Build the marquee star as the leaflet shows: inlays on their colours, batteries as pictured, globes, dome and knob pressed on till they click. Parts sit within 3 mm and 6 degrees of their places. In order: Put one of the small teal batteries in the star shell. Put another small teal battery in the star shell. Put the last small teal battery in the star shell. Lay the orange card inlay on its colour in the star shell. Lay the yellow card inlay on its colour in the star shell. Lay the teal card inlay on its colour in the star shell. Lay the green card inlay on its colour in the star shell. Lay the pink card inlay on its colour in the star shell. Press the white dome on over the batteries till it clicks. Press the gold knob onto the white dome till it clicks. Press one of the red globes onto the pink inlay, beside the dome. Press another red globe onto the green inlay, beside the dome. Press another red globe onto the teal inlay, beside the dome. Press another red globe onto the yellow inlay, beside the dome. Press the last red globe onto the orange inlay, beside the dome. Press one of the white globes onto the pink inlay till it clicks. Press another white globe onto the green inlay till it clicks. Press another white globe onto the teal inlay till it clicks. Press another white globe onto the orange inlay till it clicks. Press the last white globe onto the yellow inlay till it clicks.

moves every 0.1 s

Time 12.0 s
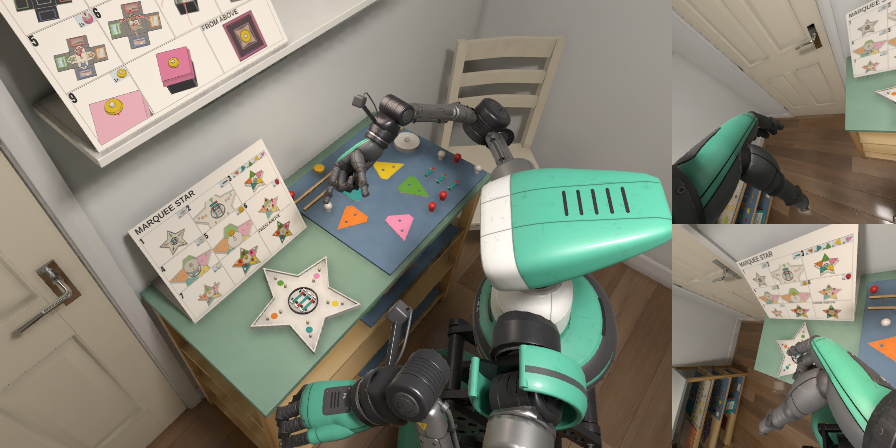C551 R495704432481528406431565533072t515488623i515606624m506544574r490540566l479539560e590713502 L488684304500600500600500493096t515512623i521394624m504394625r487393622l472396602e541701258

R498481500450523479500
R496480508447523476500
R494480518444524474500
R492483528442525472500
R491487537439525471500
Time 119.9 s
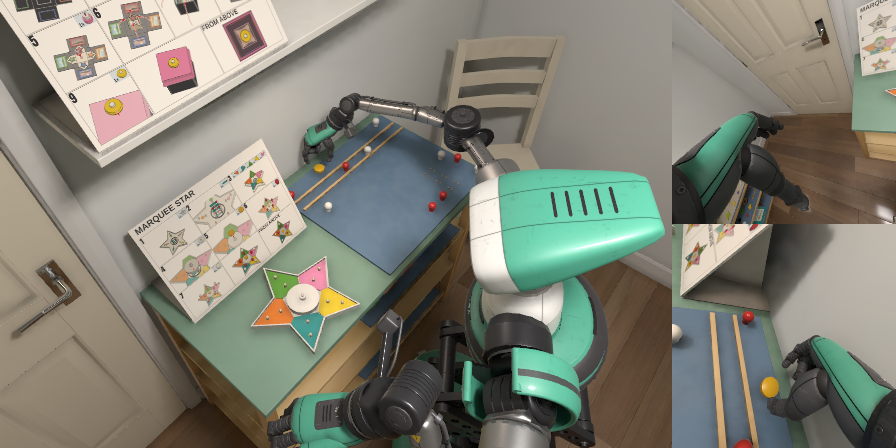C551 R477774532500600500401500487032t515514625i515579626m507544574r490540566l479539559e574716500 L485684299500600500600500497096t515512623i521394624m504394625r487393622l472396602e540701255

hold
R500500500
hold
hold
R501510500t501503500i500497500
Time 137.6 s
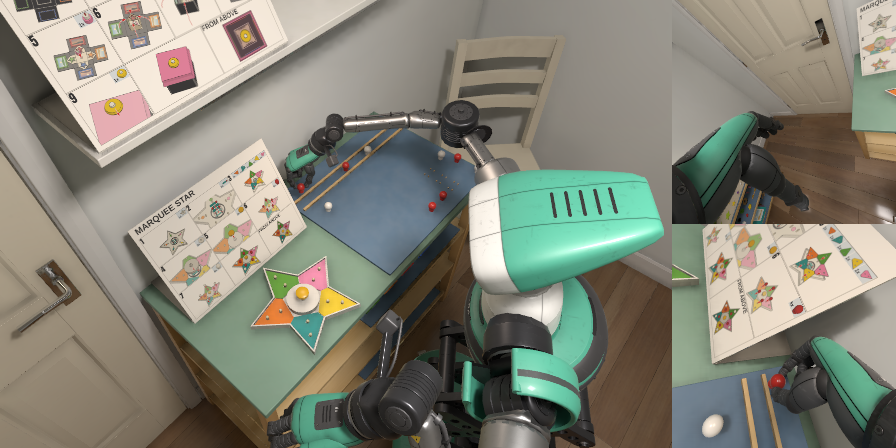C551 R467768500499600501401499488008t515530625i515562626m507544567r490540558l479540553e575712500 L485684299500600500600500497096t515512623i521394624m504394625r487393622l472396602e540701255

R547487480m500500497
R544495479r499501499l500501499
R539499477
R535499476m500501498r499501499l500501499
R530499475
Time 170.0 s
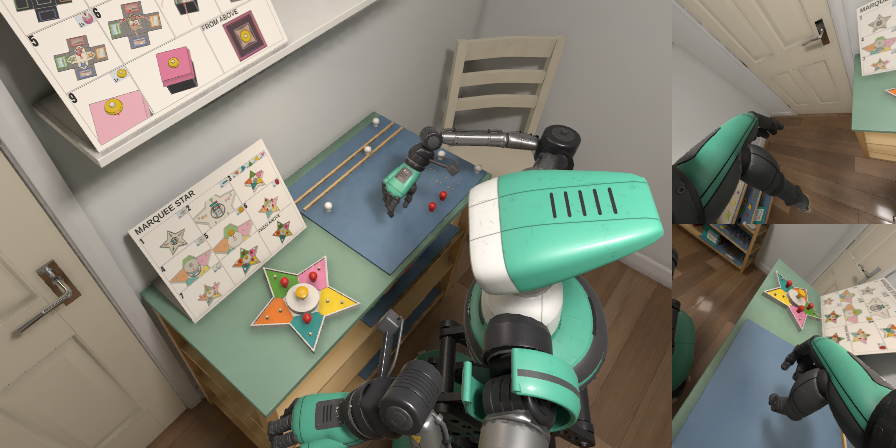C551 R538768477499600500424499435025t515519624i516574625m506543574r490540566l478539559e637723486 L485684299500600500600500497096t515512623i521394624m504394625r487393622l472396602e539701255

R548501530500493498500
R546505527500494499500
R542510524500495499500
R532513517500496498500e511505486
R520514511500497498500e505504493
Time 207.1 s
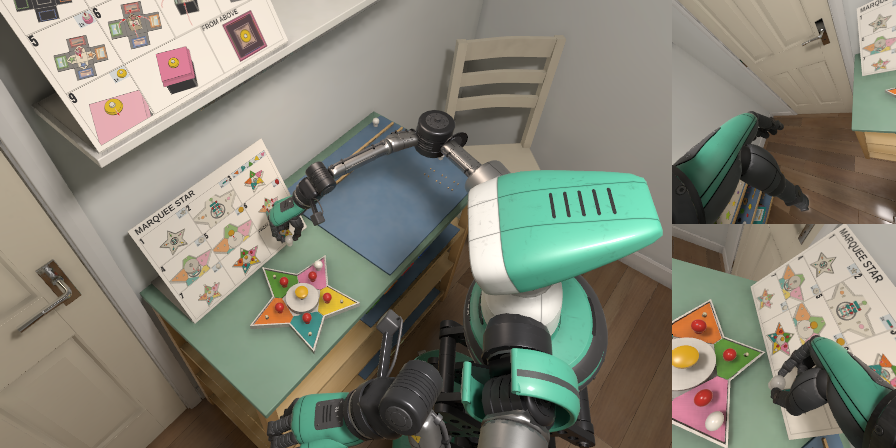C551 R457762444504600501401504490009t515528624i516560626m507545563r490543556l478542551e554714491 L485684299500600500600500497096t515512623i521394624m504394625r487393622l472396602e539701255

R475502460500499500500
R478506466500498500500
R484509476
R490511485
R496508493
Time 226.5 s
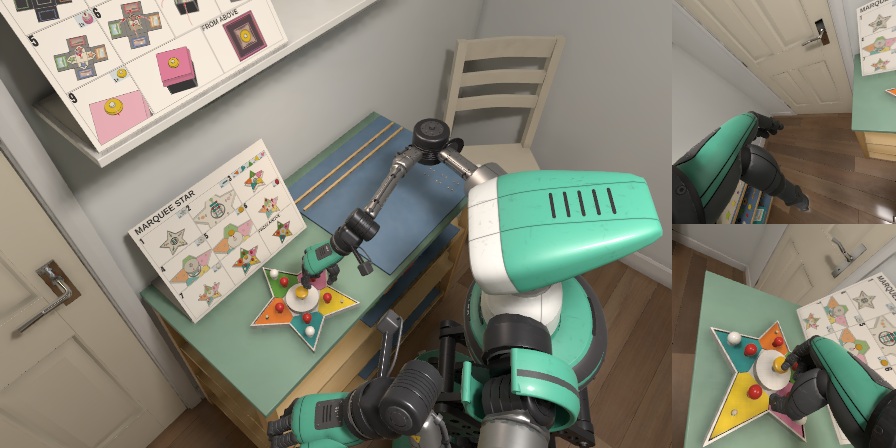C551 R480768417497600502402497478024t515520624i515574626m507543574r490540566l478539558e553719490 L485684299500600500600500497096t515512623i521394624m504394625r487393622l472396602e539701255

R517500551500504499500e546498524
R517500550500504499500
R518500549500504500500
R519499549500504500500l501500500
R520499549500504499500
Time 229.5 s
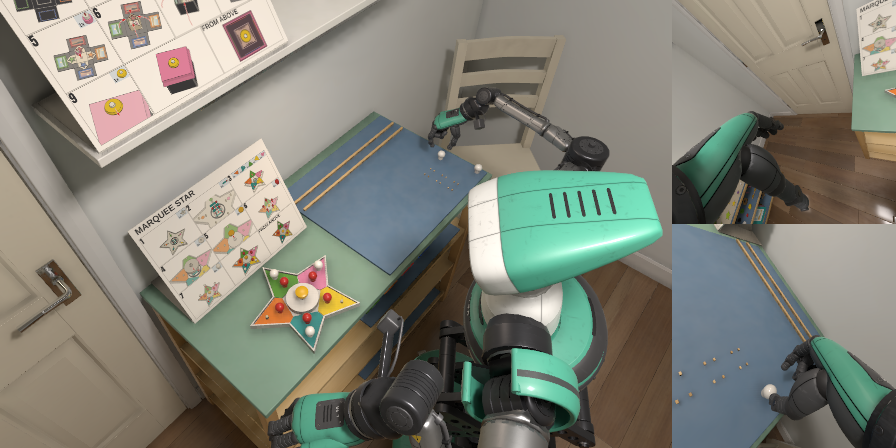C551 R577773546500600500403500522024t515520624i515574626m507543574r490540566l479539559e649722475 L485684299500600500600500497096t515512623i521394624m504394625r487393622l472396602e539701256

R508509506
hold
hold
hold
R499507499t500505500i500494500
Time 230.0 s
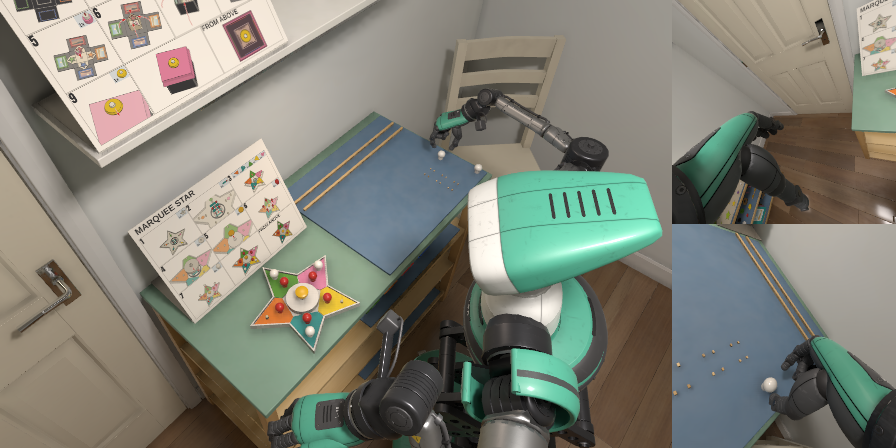C551 R578774547500600500403500523024t515520624i515574626m507543574r490540566l479539559e649723475 L485684299500600500600500497096t515512623i521394624m504394625r487393622l472396602e539701256

R499514499
R499515500i500494500
R500511500t500504500i500494500
R500506500i500494500
Rt500504500i500494500
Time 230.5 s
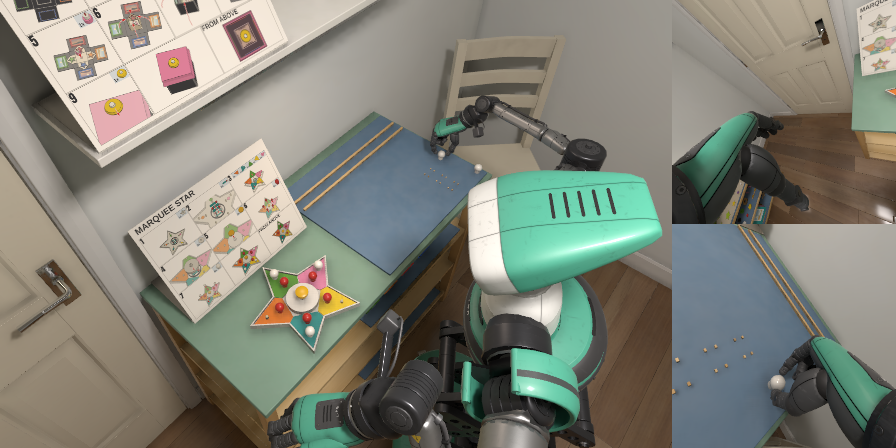C551 R578780547500600500403500522012t515526624i515564626m507543574r490540566l479539559e648724475 L485684299500600500600500497096t515512623i521394624m504394625r487393622l472396602e539701256

R500500500t500504500i500494500
R500500500t500504500i501494500
Rt500501500i500496499
Rt500506498i501493497m500500498r500500499l500500499
Rt501511497i502489496m500500497r500500497l500500497
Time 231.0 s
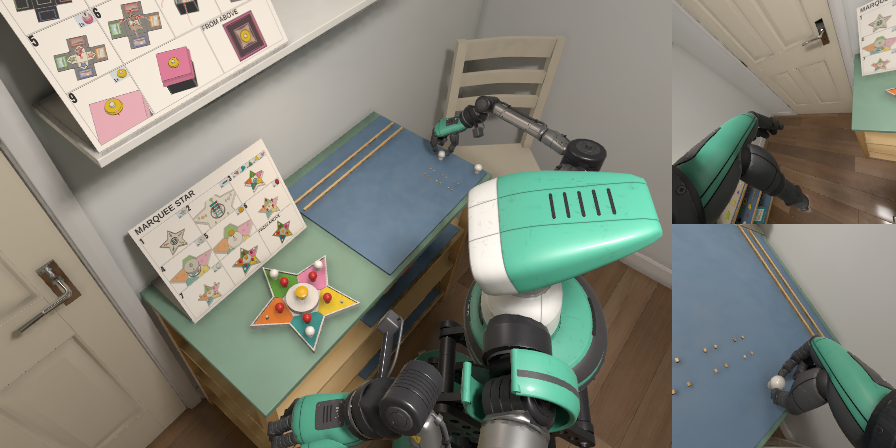C551 R578780547500600500403500522010t515527625i515560626m507544574r490540566l479539559e648724475 L485684299500600500600500497096t515512623i521394624m504394625r487393622l472396602e539701256

Rt501512496i502489496m500500497
R500499500t502512497m500500497r500500497l501500497
R499495499t501512497m500500497r500500497
R497489497m500500497l501501498
R492479492m500500497r500500497l500500498
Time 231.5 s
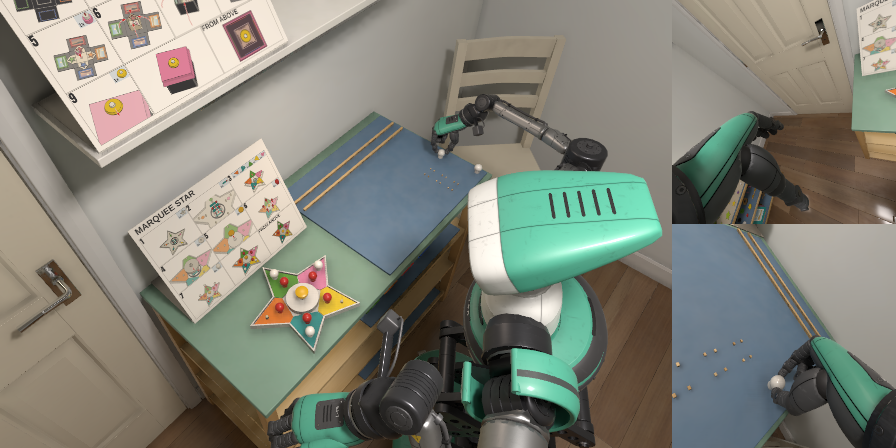C551 R577777546500600500403500523008t515528624i516560625m507544569r490540561l479540555e649723475 L485684299500600500600500497096t515512623i521394624m504394625r487393622l472396602e539701256

R485470487
R476466480m500500497r500501497l500500498
R469466474
R465474470m500500497r500501498l500501498e499492502
R464484469e497494504
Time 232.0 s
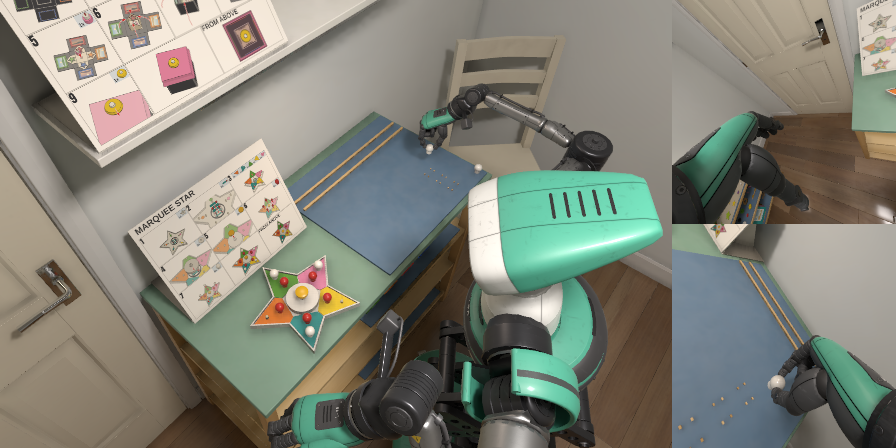C551 R564762535501600500403500523008t515528624i516560625m507544565r490541558l479540552e649717475 L485684299500600500600500497096t515512623i521394624m504394625r487393622l472396602e539701256

R464492468t502512497m500501498r499501499l500501499e495494506
R465498468e494494507
R465500468500500500500e492494509
R465500467r500501499l500501499e488494512
R465500467e487495513
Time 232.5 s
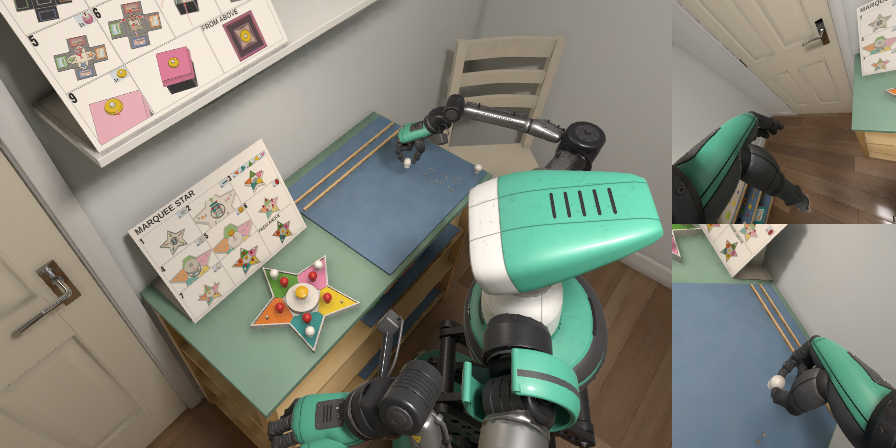C551 R545760518501600501403501523009t515528624i516560625m507545563r490542556l478541551e645714480 L485684299500600500600500497096t515512623i521394624m504394625r487393622l472396602e539701255

R466500467e483496515
R466500467500500500500
R466500466
R467500466
R467500466
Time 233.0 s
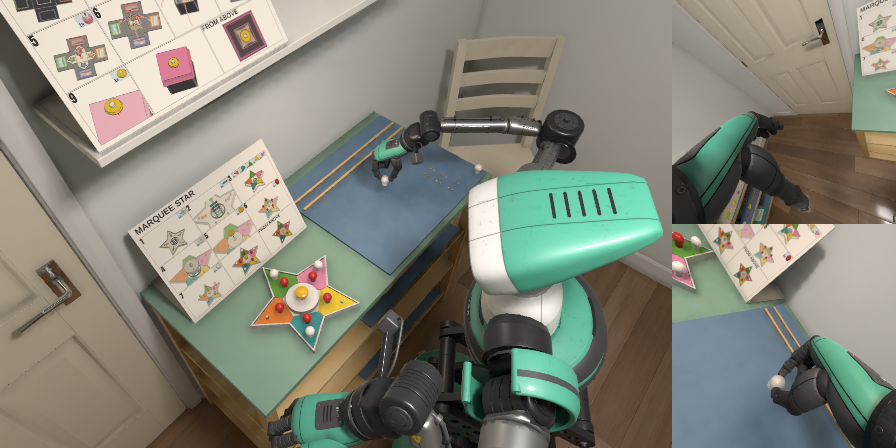C551 R525760499501600501403501523009t515528624i516560625m507545563r490543556l478542550e634712489 L485684299500600500600500497096t515512623i521394624m504394625r487393622l472396602e539701255

R467500466500500500500
R468500466
R468499465
R468500465
R468500465500499500500
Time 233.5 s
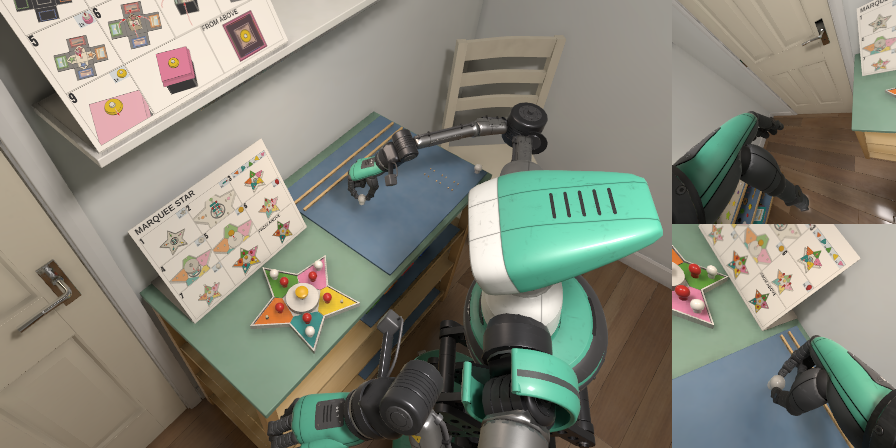C551 R507760480501600501403501523009t515528624i516560625m507545563r490543556l478542550e614714499 L485684299500600500600500497096t515512623i521394624m504394625r487393622l472396602e539701255

R469500465
R469500465500500500500
R469500464
R469499464e449507500
R469499464
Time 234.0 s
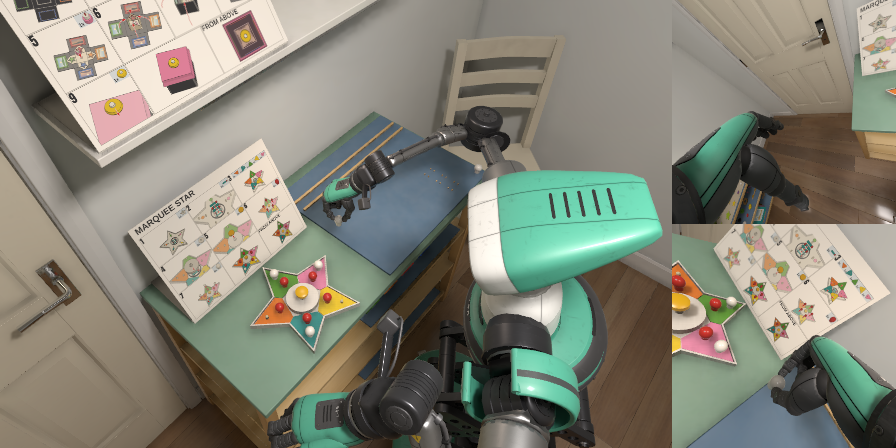C551 R490760461502600501403502523009t515528624i516560625m507545563r490543556l478542550e588719502 L485684299500600500600500497096t515512623i521394624m504394625r487393622l472396602e539701256

R470500464501500500500
R471500463
R471500463500500500500
R470500463
R471500463
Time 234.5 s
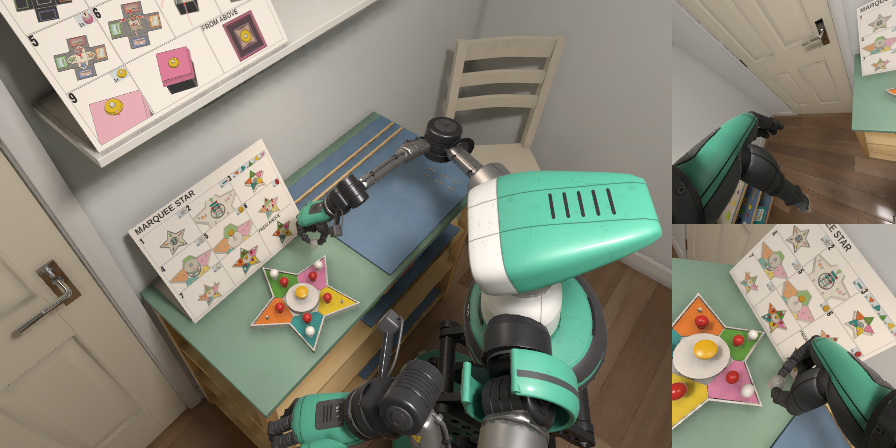C551 R475761443503600501403503523009t515528624i516560625m507545563r490543556l478542550e561722495 L485684299500600500600500497096t515512623i521394624m504394625r487393622l472396602e539701256

R471500462e459499476
R472500462500500500500
R472499462
R472500462
R472500461
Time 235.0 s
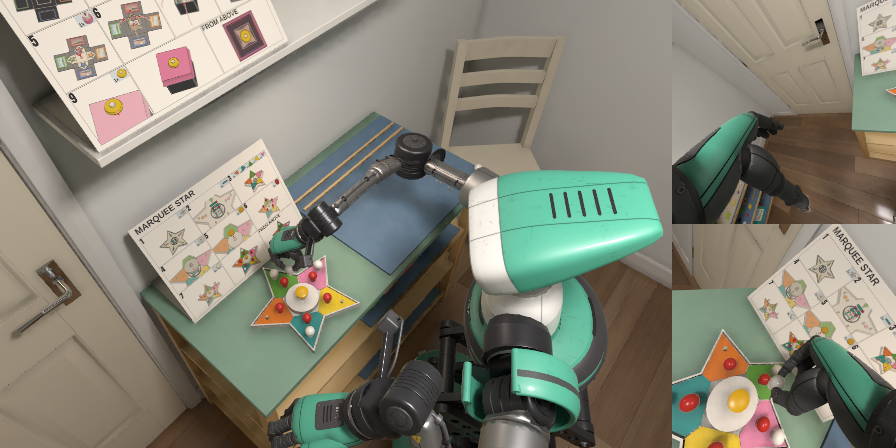C551 R458761421503600501403503523009t515528624i516560625m507545563r490543556l478542550e540722480 L485684299500600500600500497096t515512623i521394624m504394625r487393622l472396602e539701255

R473500461e470497464
R473501462e473496463
R476505465
R480512470
R486514480500500500500
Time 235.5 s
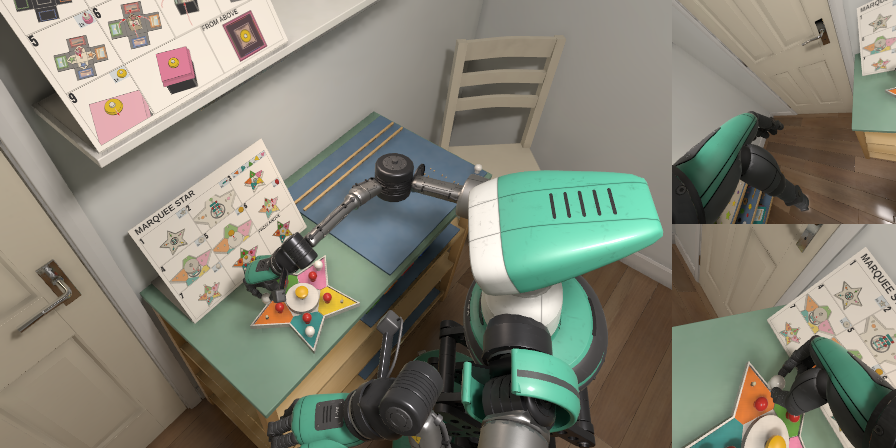C551 R445764402504600501403503523009t515528624i516560625m507545563r490543556l478542550e527722461 L485684299500600500600500497096t515512623i521394624m504394625r487393622l472396602e539701255

R492512488
R497507495
R499502499
hold
hold
R502509501
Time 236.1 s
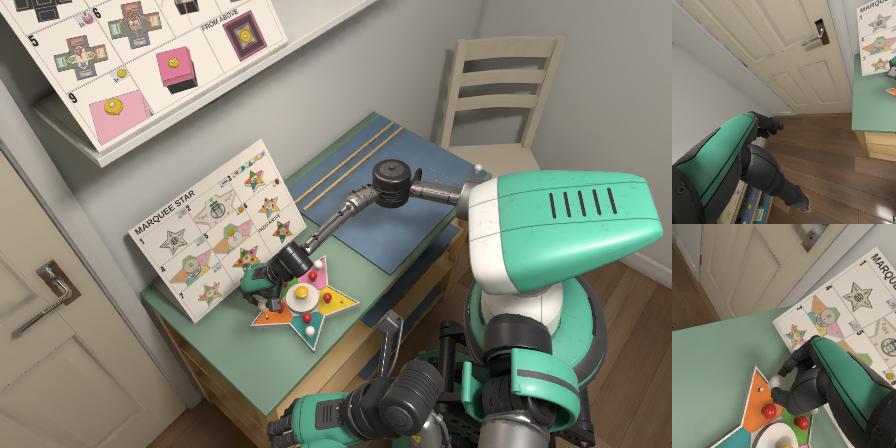C551 R444767400504600501403503523009t515528624i516560625m507545563r490543556l478542550e525723457 L485684299500600500600500497096t515512623i521394624m504394625r487393622l472396602e539701255

R502519502
R502522502
R501519501
R500515501
R500511500
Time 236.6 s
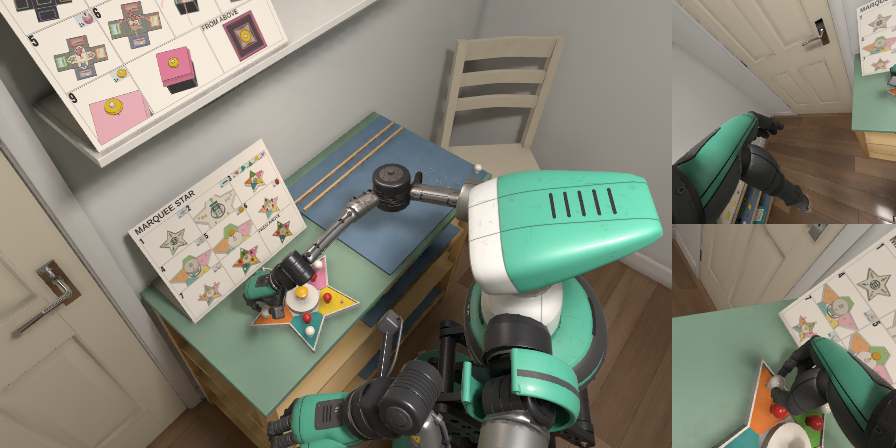C551 R444777401504600501403503523009t516528624i516560625m507545563r490543556l478542550e526728458 L485684299500600500600500497096t515512623i521394624m504394625r487393622l472396602e539701255

R500507500e500500501
R500505500
hold
R500502501
hold
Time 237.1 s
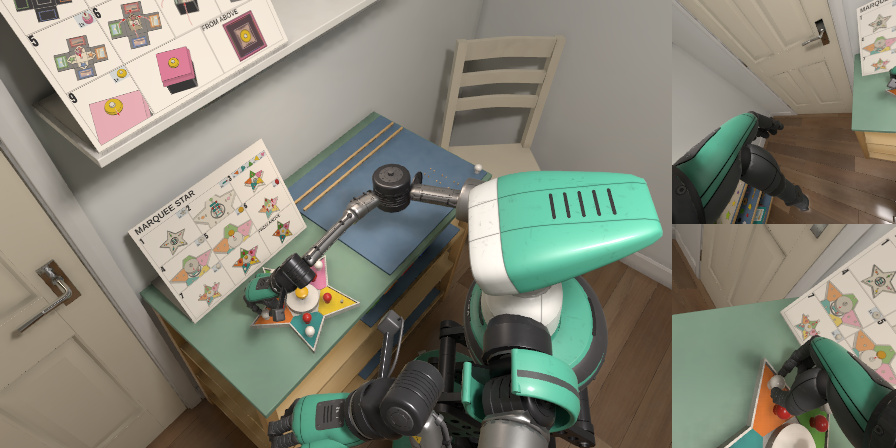C551 R444778401503600501403503523009t516528624i516559625m507545563r490543556l478542550e526728458 L485684299500600500600500497096t515512623i521394624m504394625r487393622l472396602e539701256

hold
Rt501516496i502486496l500500501
R500503500t502526491i504477490m500500501r500500501l501499501
Rt503533486i506470485
Rt503534486i506469485m499500500
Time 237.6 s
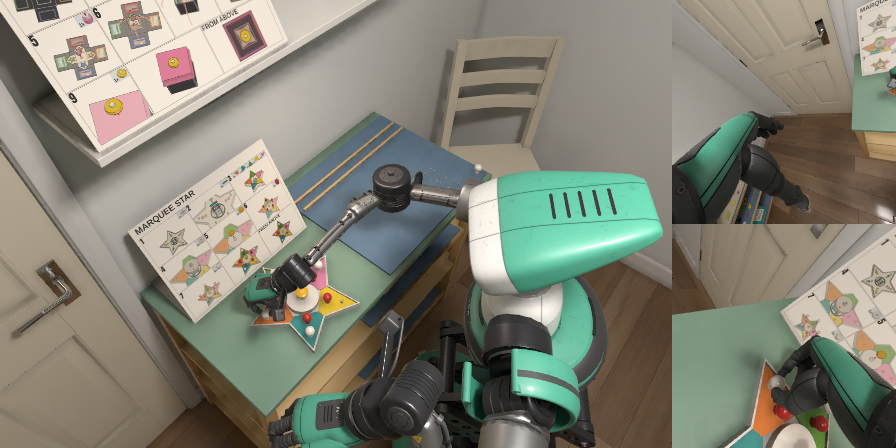C551 R444778401503600501403503523008t516529624i516559625m507545564r490542557l478541551e526728458 L485684299500600500600500497096t515512623i521394624m504394625r487393622l472396602e539701256

R500505501r500501499
R500507501i506469485m500500499l500501499
R500511501
R500514501
R500514501
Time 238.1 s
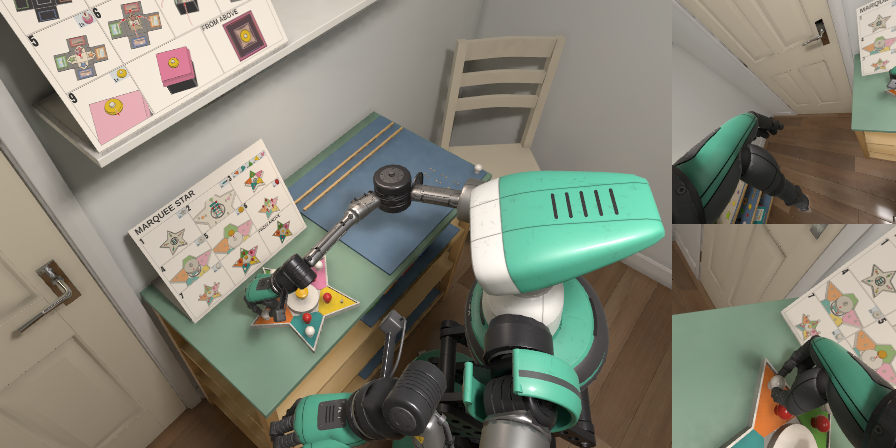C551 R444779401502600501403502523008t515529624i516559625m507545563r490543556l478542551e526729458 L486684299500600500600500497096t515512623i521394624m504394625r487393622l472396602e539701256

R500513501500500499500i506468483
R500508501
R500502501
R500499501
R500498501
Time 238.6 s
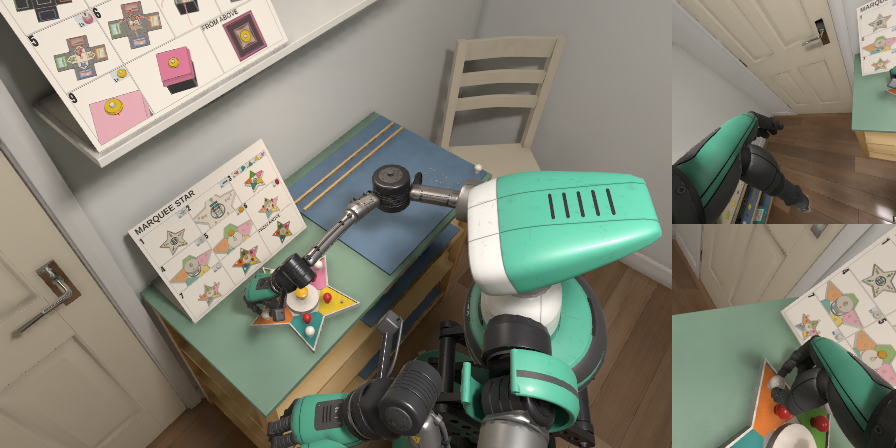C551 R444779401503600501403503523008t515529624i516558625m507545563r490543556l478542551e526729458 L485684299500600500600500497096t515512623i521394624m504394625r487393622l472396602e539702256

R500497501
hold
hold
hold
R500500500t502526491i504475489
R501502500t501509498i501491497
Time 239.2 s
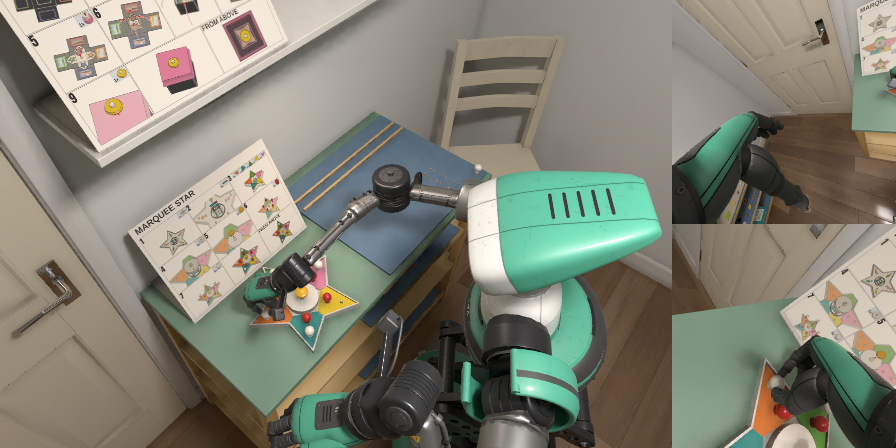C551 R444779401503600501403503523008t515529624i516559626m507545563r490543556l478542551e526729458 L485684299500600500600500497096t515512623i521394624m504394625r487393622l472396602e539701256

Rt500499500i500501500
Rt500499500i500501500
R500500500t500498500i500501500
R500499500t500498500i500501500
R501493501t500495500i500507500m500500502r500499501l500499501
R503486503t500491500i499514499m500500504r500500503
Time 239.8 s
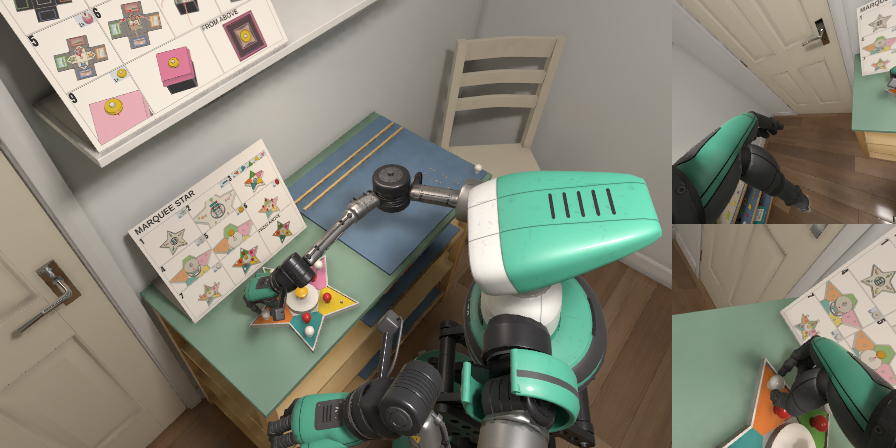C551 R445778401503600501403503523014t515525624i516563626m507545563r490543556l478542551e526728458 L485684299500600500600500497096t515512623i521394624m504394625r487393622l472396602e539701256

R508479511500499500500t500494500i499511500m500499504r500499505l501498505
R514475520500497500500t500498500i499506500m500499508r500499503l500499503e511488524
R522481532500496500500r500498506l501499506e520491536
R530491540500495500500m500500505e529496544
R534499544499495500500r500499504l501499504e536500546
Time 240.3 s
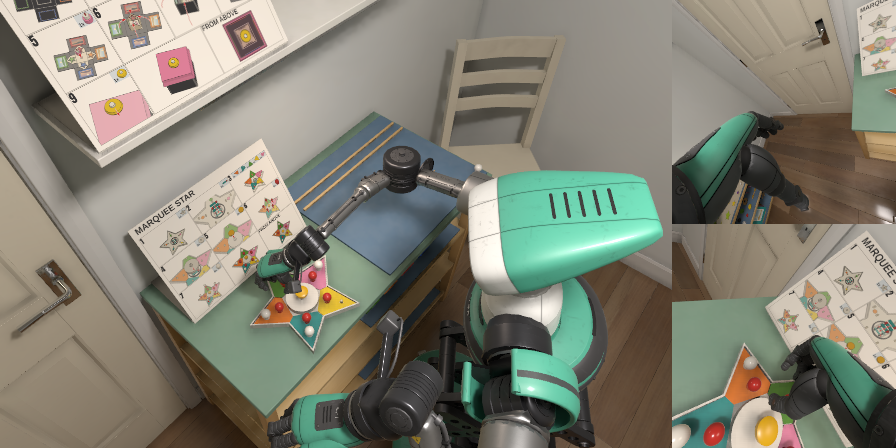C551 R454768414502600501402502517024t515520624i515574626m507544573r490541564l479540558e534724473 L485684299500600500600500497096t515512623i521394624m504394625r487393622l472396602e539701255

R535500544499495499500m499500501r500500502e541499544
R535500544500495499500
R536500543500494499500m500500501
R537500542500494499500
R538500542500495500500
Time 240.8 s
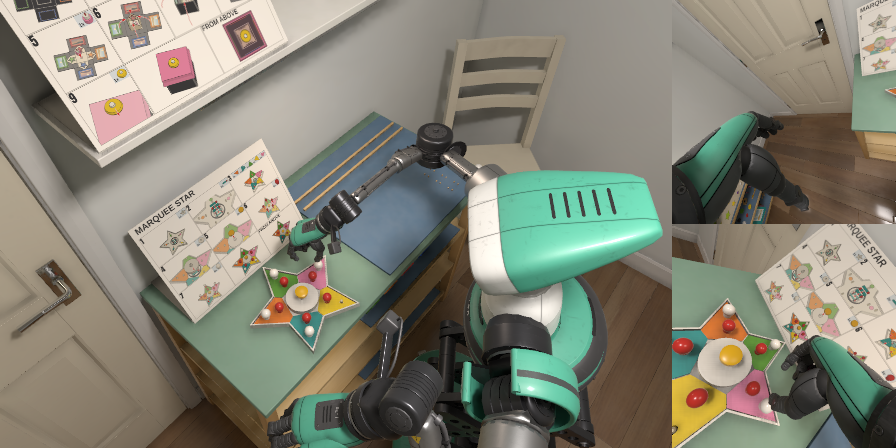C551 R473768437502600501400502508024t515520624i515574626m506543574r490541566l479539559e558724493 L485684299500600500600500497096t515512623i521394624m504394625r487393622l472396602e539701255

R538501541500495500500
R539501540499494499500
R539500539499494499500
R539499539500495500500
R540500538500495500500
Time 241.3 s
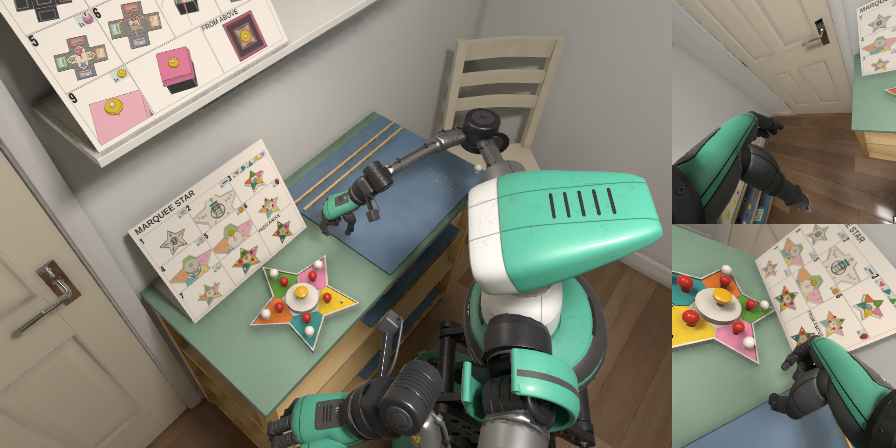C551 R491768456502600501400502499024t515520624i515574626m506544574r490541566l479539559e591720502 L485684299500600500600500497096t515512623i521394624m504394625r487393622l472396602e539701255

R540500537500495499500
R540500537500495499500
R541500536499494500500e556489485
R542500535499494500500e553492481
R542499534500495500500e548493478
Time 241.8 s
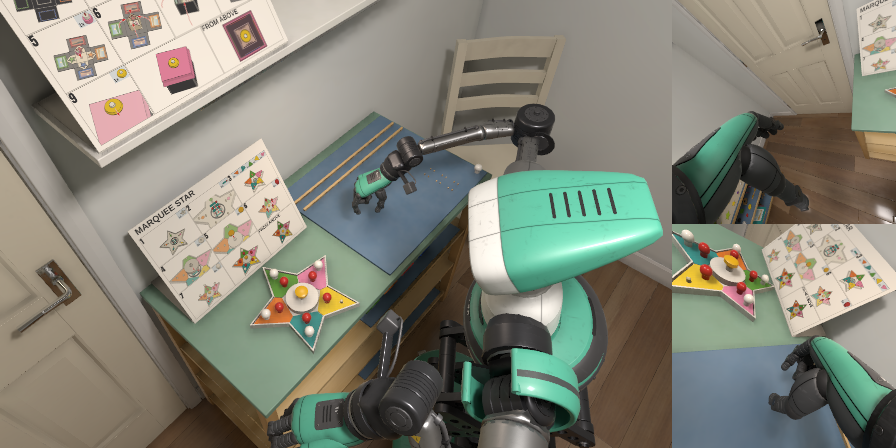C551 R516768477501600500401501488024t515520624i515574626m506544574r490541566l479539559e622713496 L485684299500600500600500497096t515512623i521394624m504394625r487393622l472396602e539701255

R543500534500495499500e543494476
R543500534500495500500e540497474
R543500533500494500500e536500474
R544500532500494499500e529503476
R545500531500494499500e525506477
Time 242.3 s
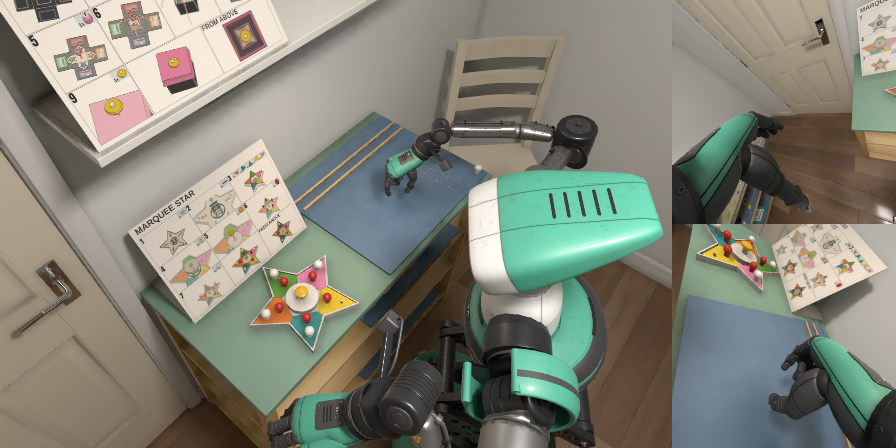C551 R537768493500600501402501479024t515520624i515574626m506544574r490541566l479539559e642712482 L485684299500600500600500497096t515512623i521394624m504394625r487393622l472396602e539701255

R546500531500495500500e522507477
R546500530500495500500e518508479
R547500529500494499500
R547500529500494499500
R548500529500494499500
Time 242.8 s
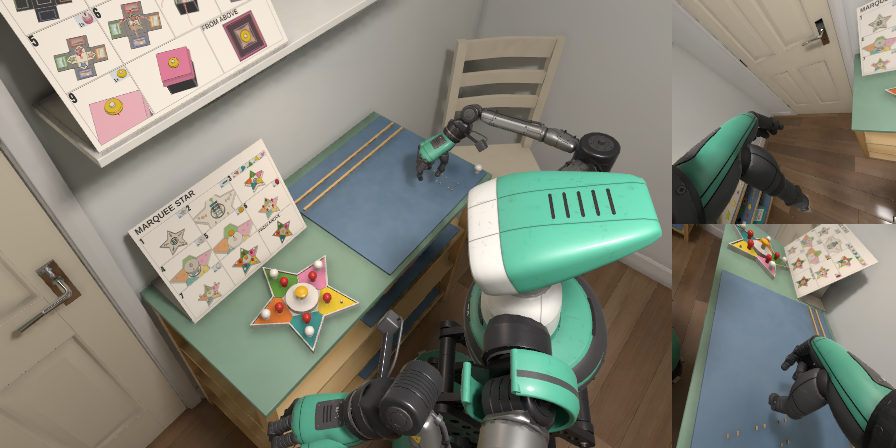C551 R564768510500600500405500469024t515520624i515574626m506544574r490541566l479539559e652716471 L485684299500600500600500497096t515512623i521394624m504394625r487393622l472396602e539701256

R549500528500494499500
R549499527500495499500
R550499526500495499500
R550501525500494499500
R547506523500495499500
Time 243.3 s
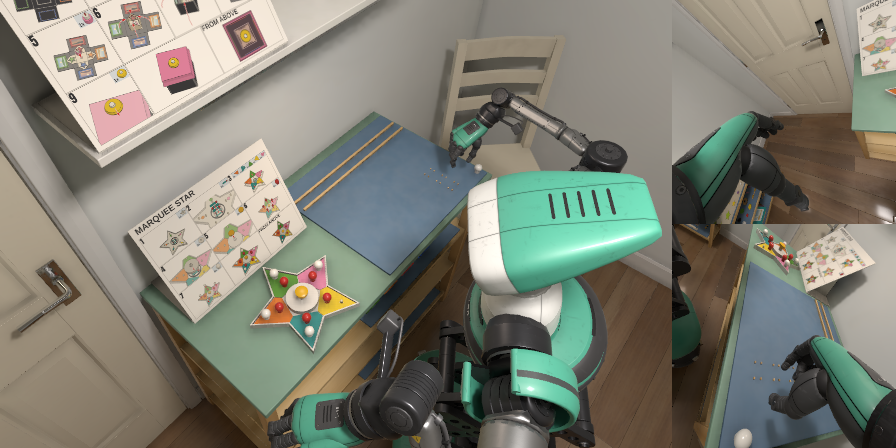C551 R591768524499600500409499460024t515520624i515574626m506544574r490541566l479539559e655718467 L485684299500600500600500497096t515512623i521394624m504394625r487393622l472396602e539701256

R542511521500495499500
R532515515
R520515510500498498500
R509509505
hold
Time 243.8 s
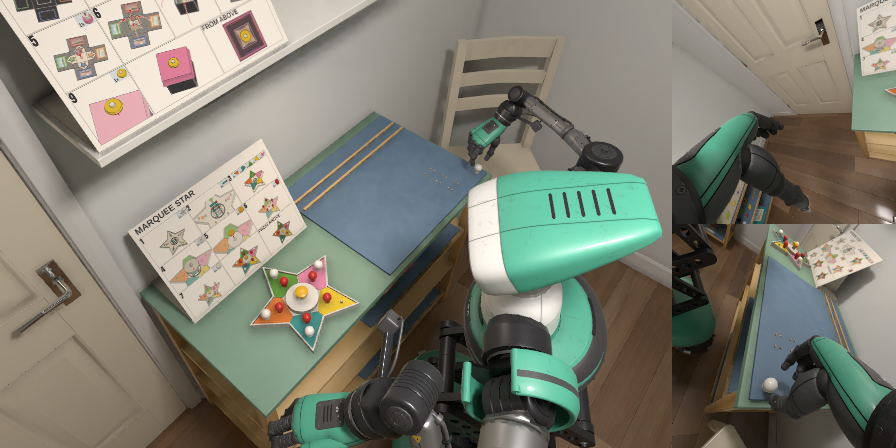C551 R606775530499600500411499455024t515520624i515574626m506544574r490541566l479539559e654720468 L485684299500600500600500497096t515512623i521394624m504394625r487393622l472396602e539701256

R500500500
hold
R500501500t500503500i500496500
R499507500t500505500i500494500
R499513499t500505500i500494500
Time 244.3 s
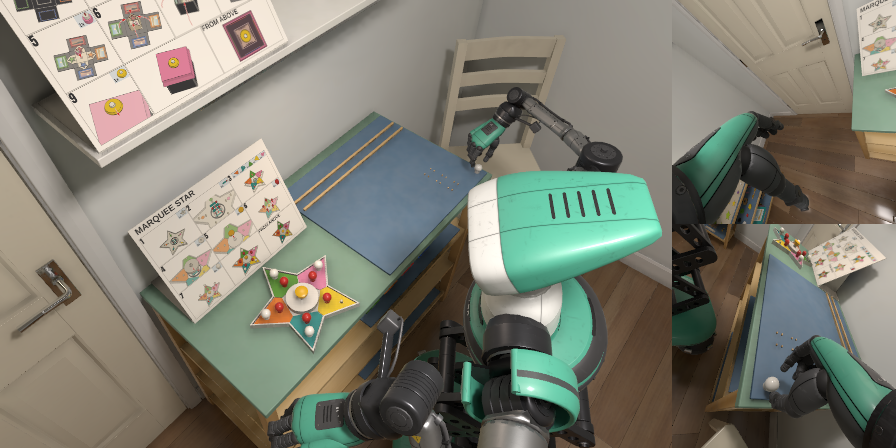C551 R605776530500600500411500455020t515522624i515571626m506544574r490541566l479539559e654720468 L485684299500600500600500497096t515512623i521394624m504394625r487393622l472396602e539701256

R500514499t500505500i500494500
R500511500t500504500i500494500
R500506500t499504500i500494500
R500502500t500505500i501493500
Rt500502500i500497500
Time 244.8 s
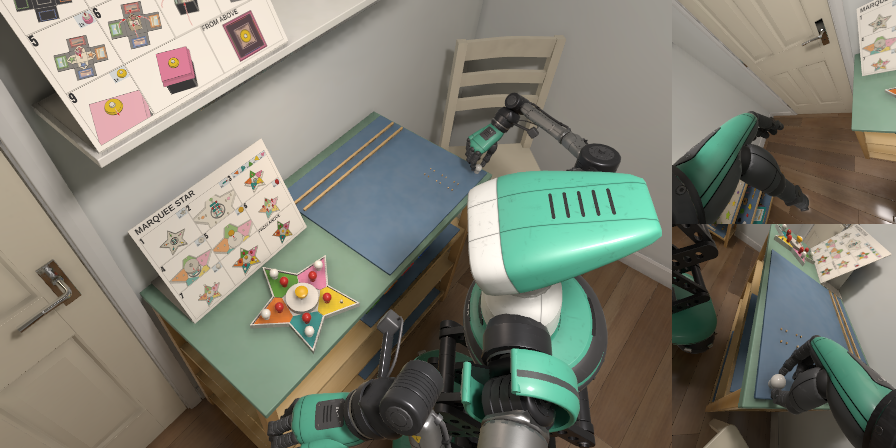C551 R605781530500600500411500455010t515528625i515563626m507544574r490541566l479539559e654722468 L485684299500600500600500497096t515512623i521394624m504394625r487393622l472396602e539701256

Rt501504499i501494498
Rt501508497i501490496m500500497r500500498l500500498
Rt501512497i502488496r500500497
Rm500500497l501500497
Rt501513497m500500497r500500497
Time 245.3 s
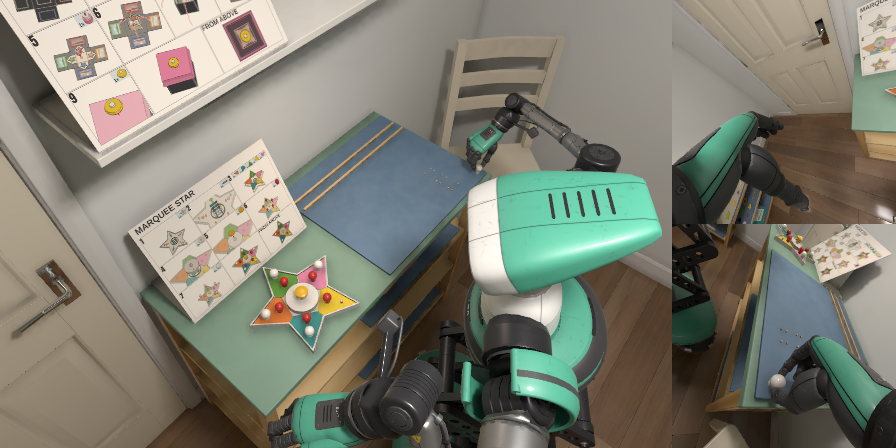C551 R605781530500600500411500455009t515528624i516561625m507544571r490540563l479539557e654722468 L485684299500600500600500497096t515512623i521394624m504394625r487393622l472396602e539701256

R500499500m500500497r500500497l501501497
R499495499t501512497m500500497
R496489498500499500500m500500497r500500497l500500498
R488478495m500500497l500500498
R479469490500498500500m500500497r500501497l500500498
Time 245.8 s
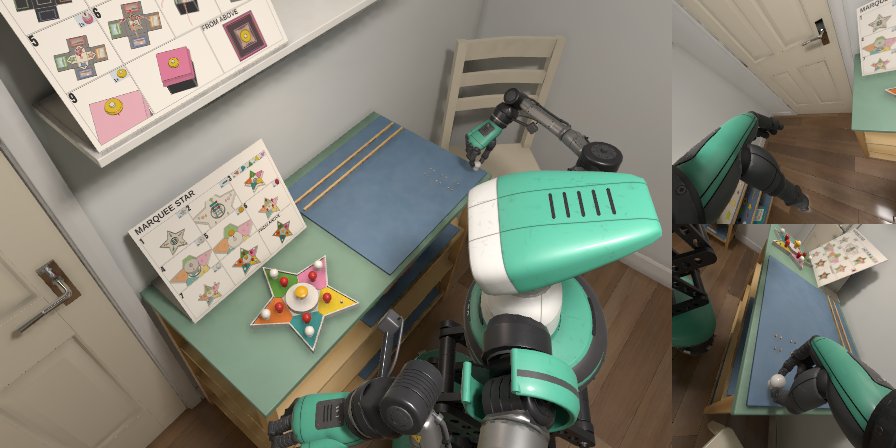C551 R602774529500600500411500454009t515529624i516561625m507544566r491540559l479540553e654720468 L485684299500600500600500497096t515512623i521394624m504394625r487393622l472396602e539701256

R470466485500498500500
R463469481500498501500m500500497l500501499
R459477478500497501500m500501498r499501499
R458487476500497500500
R458495475499497500500r499501499l500501499
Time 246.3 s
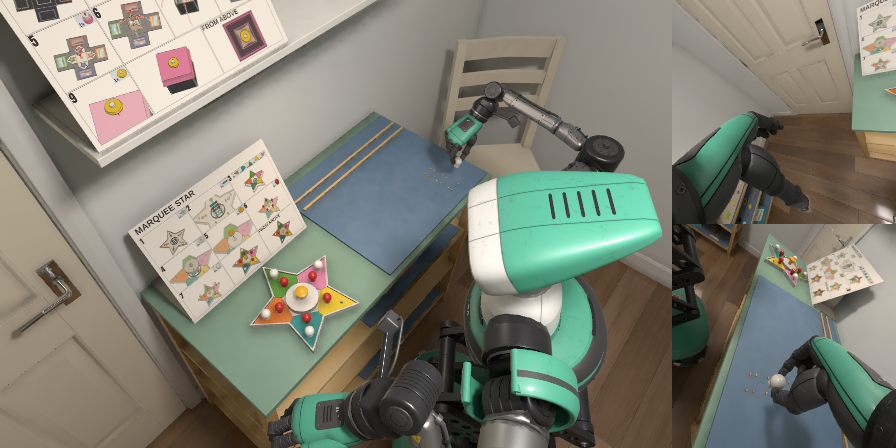C551 R581762518500600501414501450009t515529624i516561625m507545563r490542557l479541552e653716469 L485684299500600500600500497096t515512623i521394624m504394625r487393622l472396602e539701256

R459498475499497501500
R460500474500497501500
R461500473500498501500
R462500472500498501500
R463500471500497501500
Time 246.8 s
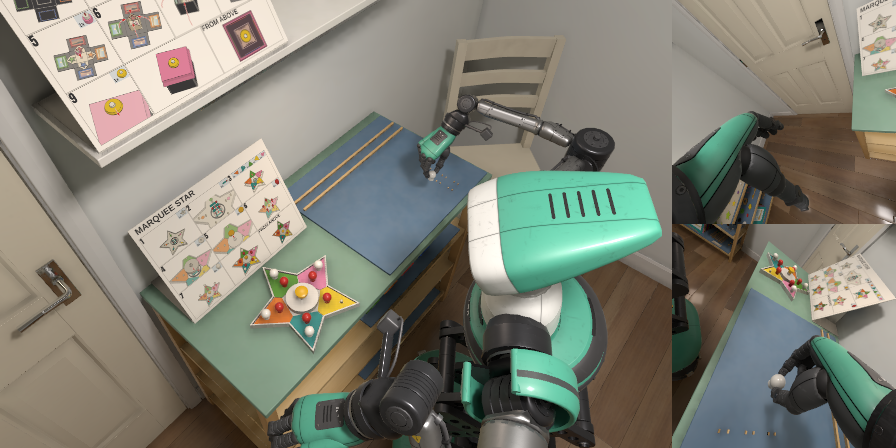C551 R560762504500600501416500445010t515529624i516561625m507545563r490542556l478542551e649715475 L485684299500600500600500497096t515512623i521394624m504394625r487393622l472396602e539701256

R464500470500497501500e488502514
R465500470500497501500
R466500469500497501500
R467500468500497500500
R468499467500497500500
